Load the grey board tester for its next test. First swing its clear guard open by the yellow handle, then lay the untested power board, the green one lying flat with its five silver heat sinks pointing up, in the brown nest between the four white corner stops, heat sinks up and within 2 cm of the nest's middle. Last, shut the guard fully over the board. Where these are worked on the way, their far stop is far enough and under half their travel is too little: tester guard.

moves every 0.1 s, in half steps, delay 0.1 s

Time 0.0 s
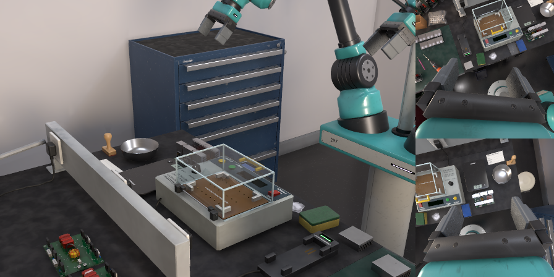C523 R499582647445579472446491584094 L606574560431569479486515598094

hold
L490510503500498496500
L474528506499496492500
L457548510501494488500
L445564513501490484500
L435572514498488482500
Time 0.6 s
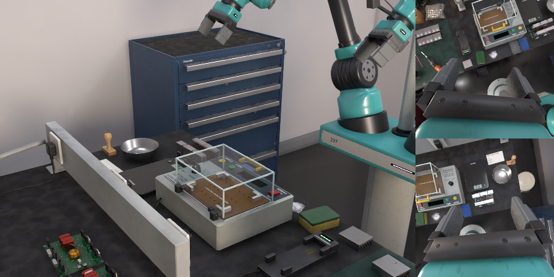C523 R499582647445579473446491584094 L599582561437574477483516597094

L435572514497486484500
L433572516495484490500
L431574516495484494500
L431574514496484498500
L431572514496484502500
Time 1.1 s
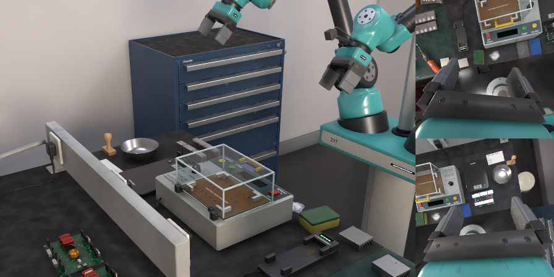C523 R499582647445579473446491584094 L581602565449579466471522593094

L431570514497484506500
L431570514499484510500
L431570516501486512500
L429570516503488516500
L429572512504488518500
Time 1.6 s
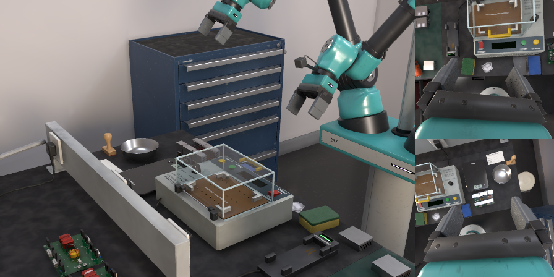C523 R499582647445579473446491584094 L562621569449575458457520588094

L428572506506488520500
L427570496508488521500
L432566484510488521500
L444558477510490519500
L460542475507492515500
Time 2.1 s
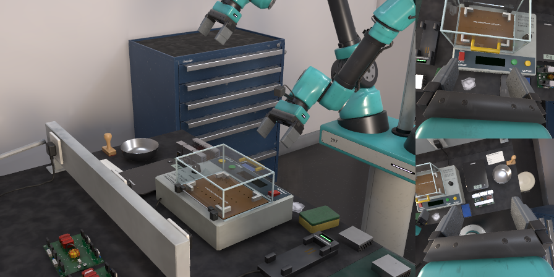C523 R499582647445579473446491584094 L543640569441568456444505583094

L476522482505494510500
hold
hold
L498502498
L487514491
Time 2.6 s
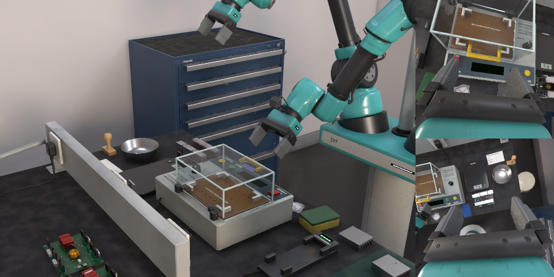C523 R499582647445579472446491584094 L538644566439566456441500581094

L476526482
L470532477
L468534477
L472528480
L478522484
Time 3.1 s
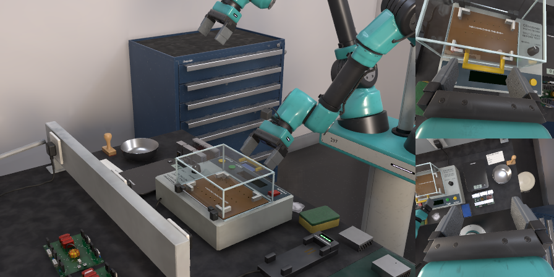C523 R499582647445579473446491584094 L531652561439566456441500581094

L489512491
hold
hold
L500500500500500500482
hold
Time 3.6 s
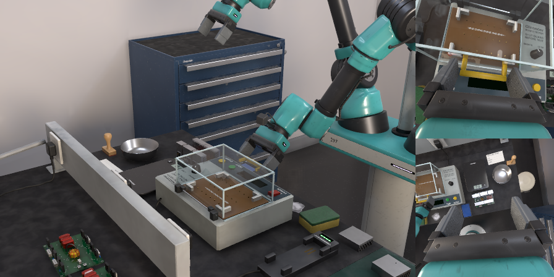C523 R499582647445579472446491584094 L529654559439566456441500581094

hold
hold
hold
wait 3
L494476499
L487450493
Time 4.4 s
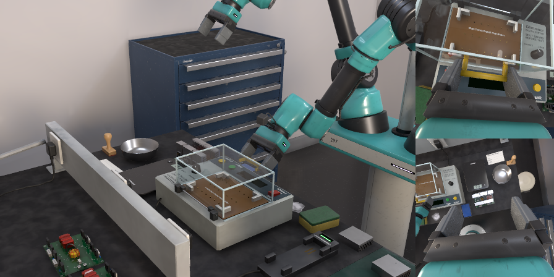C523 R499582647445579473446491584094 L529654559439566456441500581080

L479430486500500500500
L470424481500500498500
L464422475
L457424472502500500500
L451428466
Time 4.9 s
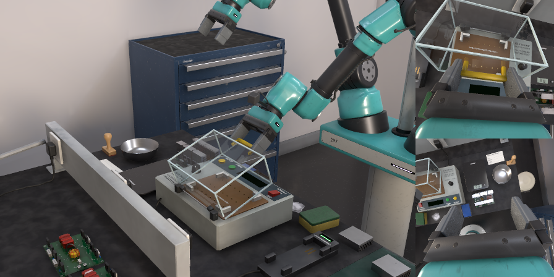C523 R499582647445579473446491584094 L522636554440567456442501581080

L449436464500500500500
L444444461500500500500
L440448459
L438456455500500500500
L434462454
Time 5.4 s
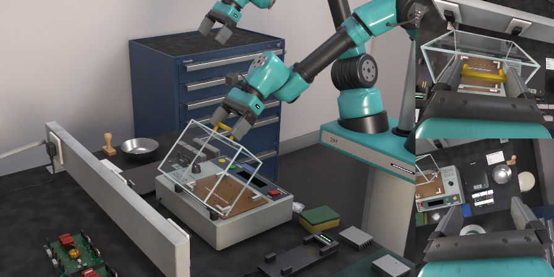C523 R499581647445579473446491584094 L508621543441569457441500581080

L431472452
L429478452500500502500
L427488450
L427494450500500500500
L431504452
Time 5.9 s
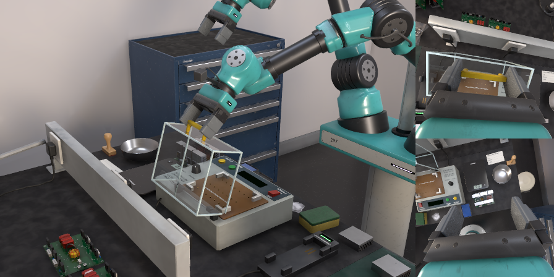C523 R499582647445579473446491584094 L489616530443570458441500581080

L436508454500500502500
L444514461
L453516468500500500500
L470512481
L487506491500500502514
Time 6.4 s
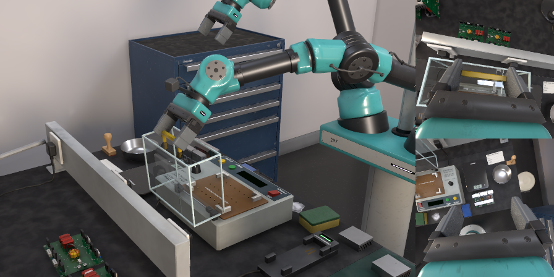C523 R499582647445579473446491584094 L475619519443571459442500581080

hold
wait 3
L500500500
hold
hold
L515484513
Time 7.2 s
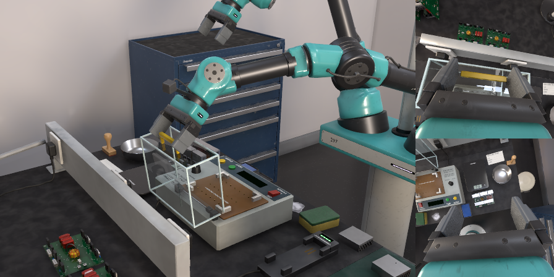C523 R499582647445579472446491584094 L474619519443571458441500581094

L529468530500502498460
L537464557495514494460
L536486583491526491460
L531504598489532493460
L519526603489534493466
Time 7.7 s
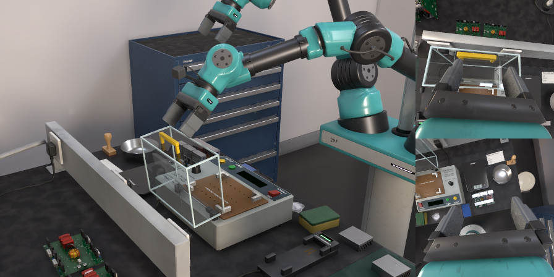C523 R499582647445579472446491584094 L481613531441571461450505586074

L515536603491536495500
L513536599494536499500
L511534599496538498500
L511534597496538500500
L513534595498538500500
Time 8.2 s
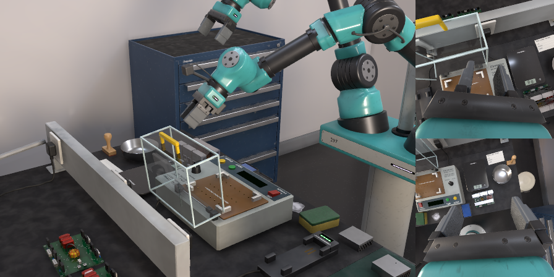C523 R499582647445579472446491584094 L485621558433571477481514597040

L513532595502538500500
L511530595502538502500
L512532593504538502500
L512534593504540500500
L513534595506540499500
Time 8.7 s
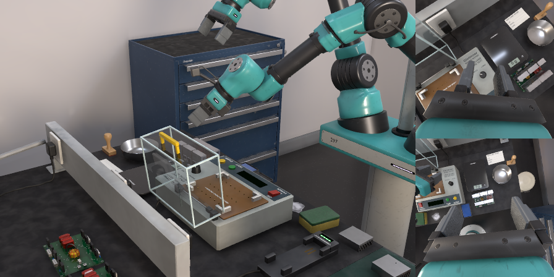C523 R499582647445579473446491584094 L489630584429570501515514598040

L512534593506538499500
L514532593506538497500
L515532595506538497500
L515534595506538495500
L515534599503538494500
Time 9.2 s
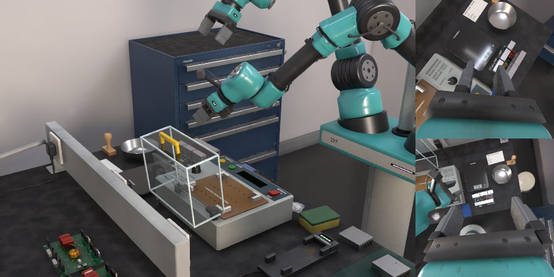C523 R499582647445579473446491584094 L493638609435570529548509587040

L517536597503536494500
L516542595503536494500
L514548585503534494500
L507552556501524492500
L504550524501514492500
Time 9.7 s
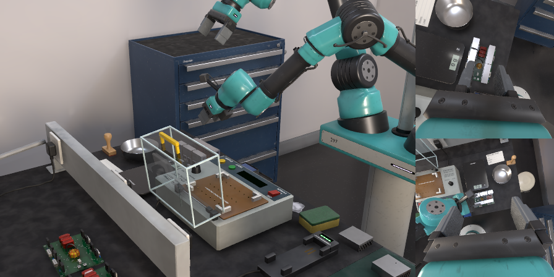C523 R499582647445579473446491584094 L497649635453573550575503566040

L500530504
hold
L498500500
hold
L498504502
L493522511
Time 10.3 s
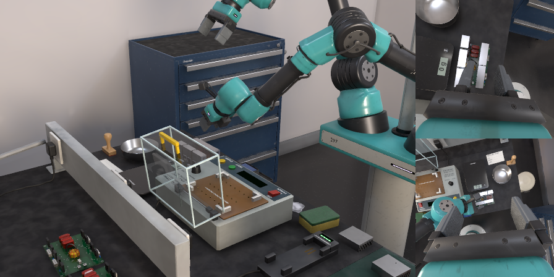C523 R499582647445579473446491584094 L498656638459574553579500562040

L488544521500502500500
L486562525
L488568523
L489560517
L493552511
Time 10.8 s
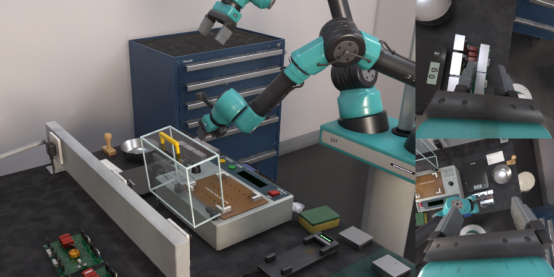C523 R499582647445579473446491584094 L495668643459574553580500561040

L495544507
L495538507
L496522504
L498508502
hold
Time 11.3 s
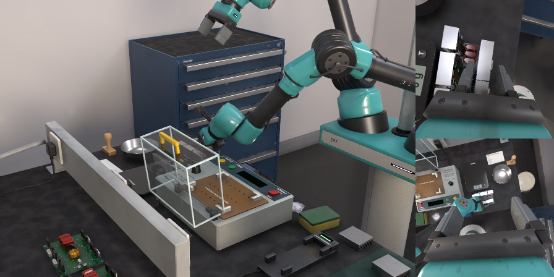C523 R499582647445579473446491584094 L493679646459574553579500561040

L500500500500500500460
hold
hold
hold
hold
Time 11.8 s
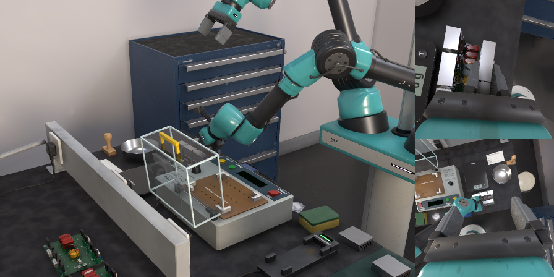C523 R499582647445579472446491584094 L493679645459574553579500561022

hold
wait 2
L502474498
L502444496
L499412490
L503392484
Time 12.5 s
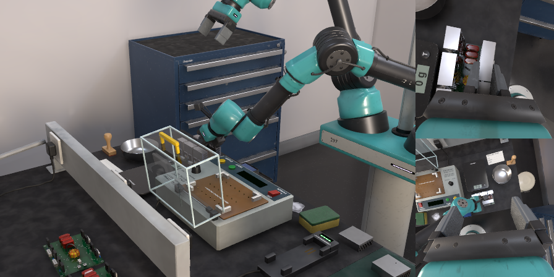C523 R499582647445579472446491584094 L494674645459574553579499561022

L505386469
L510398453
L516424426
L522448406500502502500
L525474395
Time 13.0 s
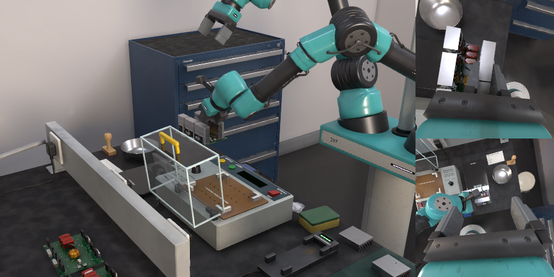C523 R499582647445579472446491584094 L496649635459574553579500561022

L527488393
L526496391500502500500
L526496389
L526498391
L526498391498502502500
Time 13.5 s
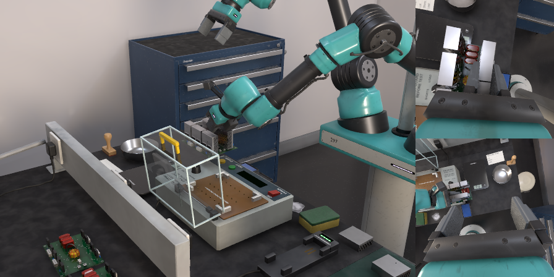C523 R499582647445579472446491584094 L503646606460574555580499560022

L524498389
L520498392
L518500392
L518502390
L516504390
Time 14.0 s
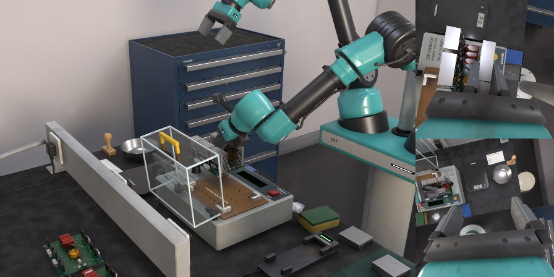C523 R499582647445579472446491584094 L510646577460574555581500559022

L513504396
L508502415
L507502439
L503500470
L501498490
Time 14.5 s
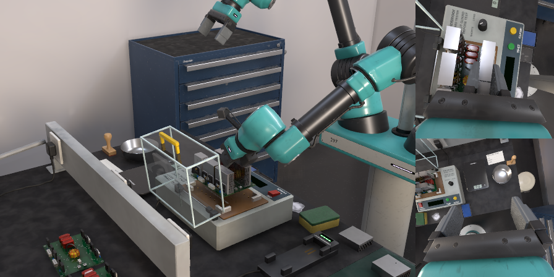C523 R499582647445579472446491584094 L513648552460574555581500559022

hold
hold
L500510502
L500522504500502500500
L502526504
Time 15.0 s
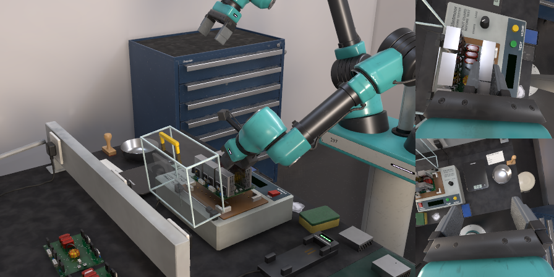C523 R499582647445579472446491584094 L513649551460574554581500559022

L502522500
L500518498
L500514498498500502500
L500506500
hold
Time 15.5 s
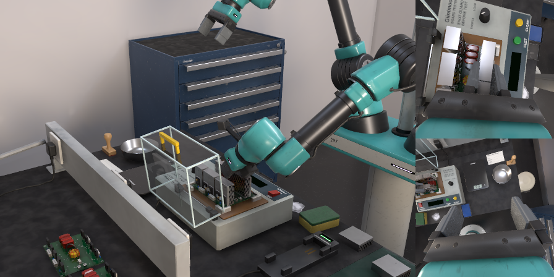C523 R499582647445579473446491584094 L513655552461574555581500558022

hold
L500498500
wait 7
L500500500500500500518
hold
hold
hold
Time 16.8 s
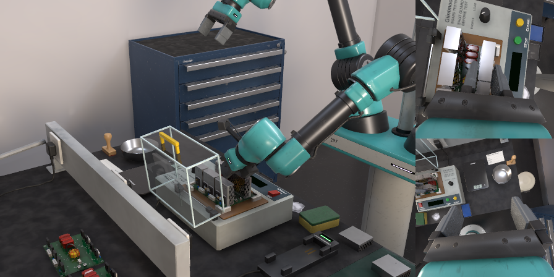C523 R499582647445579472446491584094 L513655552461574555581500558032

L502496500
L504474496
L503450492500498500540
L499438490503488506540
L493438491505476512540
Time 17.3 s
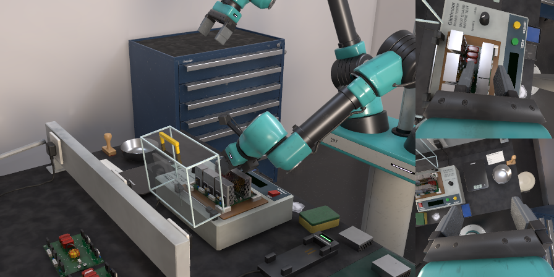C523 R499582647445579472446491584094 L514649551460574554581500559044

L487442489505470514540
L481450488503466514532
L477454488501464512500
L477456488501462512500
L479458486501462510500
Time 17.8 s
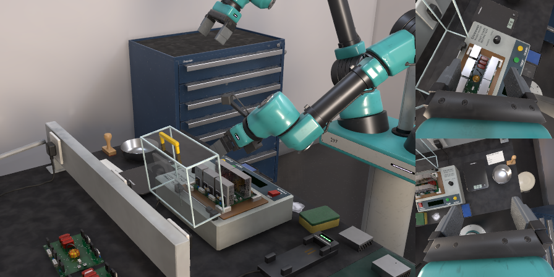C523 R499582647445579472446491584094 L510634548439566543561506579089

L479458486499462506500
L479460486496462504500
L479460486496462504500
L478464484496460502500
L476464482496460500500
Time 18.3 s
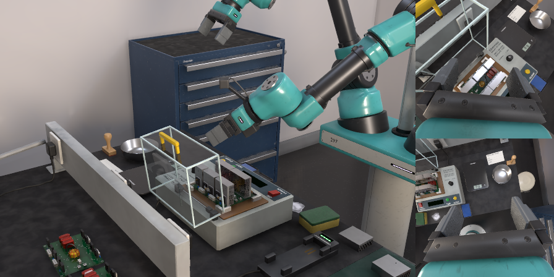C523 R499582647445579473446491584094 L504623544424562517530510595094

L476466480496462498500
L472468478496462498500
L470472477498460498500
L470476477502460496500
L467478473504462496500
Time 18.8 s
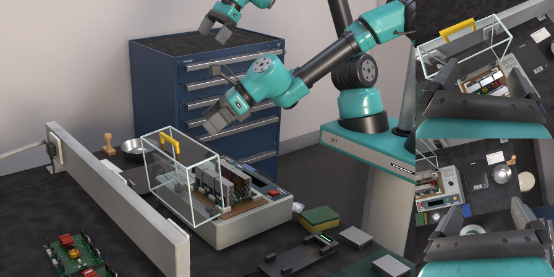C523 R499582647445579473446491584094 L498615538423563487494512599094

L465482473504462496500
L463488471506462495500
L461490471508462495500
L459494470510464497500
L461498471512466499500
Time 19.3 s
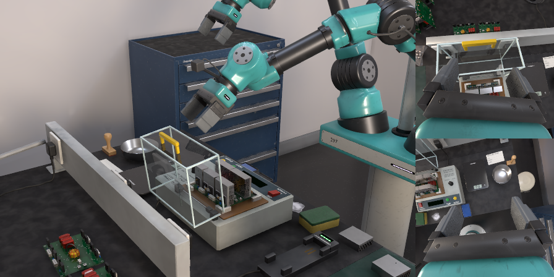C523 R499582647445579473446491584094 L489611530435568466460508591094

L468500475512472501500
L474500482508482501500
L487500489502490502500
L494500497
hold
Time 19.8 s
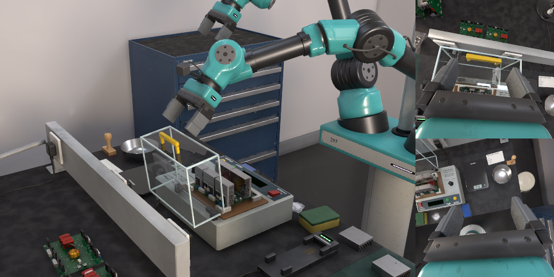C523 R499582647445579473446491584094 L482611525443571459442500581094

hold
L491510493
L481522486
L474532480
L472530480
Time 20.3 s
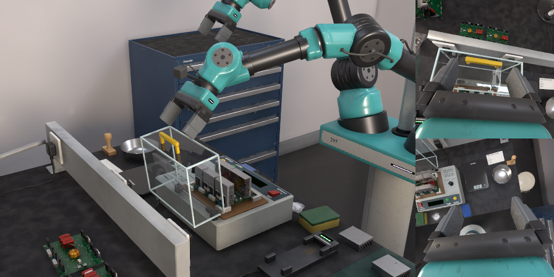C523 R499582647445579473446491584094 L480613523443571458441500581094

L476528484
L483520489
L489510493
hold
hold
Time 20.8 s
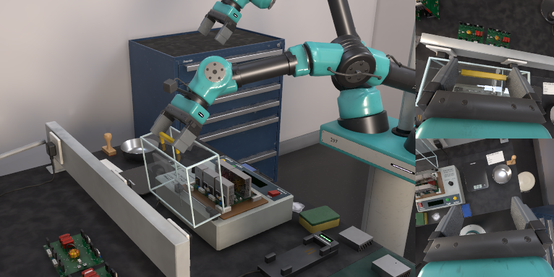C523 R499582647445579473446491584094 L474619519443571458441500581094

L500500500500500500482
hold
hold
hold
hold
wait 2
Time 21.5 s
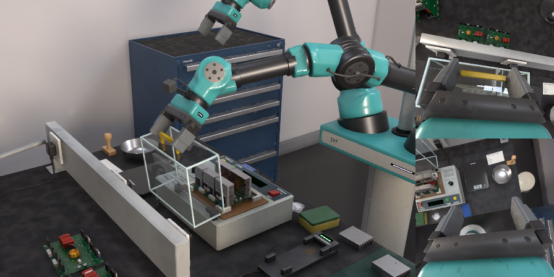C523 R499582647445579473446491584094 L474619519443571458441500581086

hold
L500500502
hold
hold
L515492513
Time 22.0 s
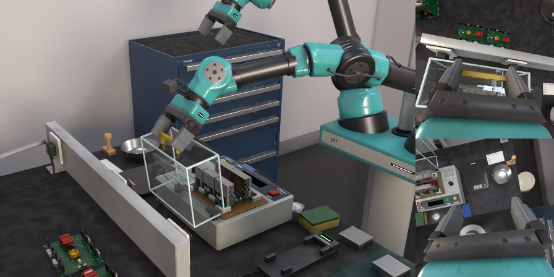C523 R499582647445579473446491584094 L474619519443571458441500581080

L535486527
L552482540500500502506
L560484545
L567490550
L569498552500500500500
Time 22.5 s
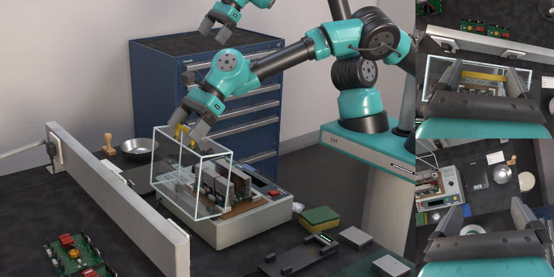C523 R499582647445579472446491584094 L486616527442569457441501581080

L571506552
L569512552
L569520550502500500500
L567528550500500500500
L562534547
